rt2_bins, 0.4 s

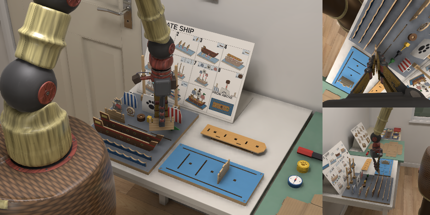R 537 54 101, -6 -4 -100, 65 76 -7, 3. Base. Camera -508 -922 1207, 59 55 -59, 67 -74 -2

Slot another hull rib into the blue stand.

0 126 86 129 128 136 184 255 128 128 128
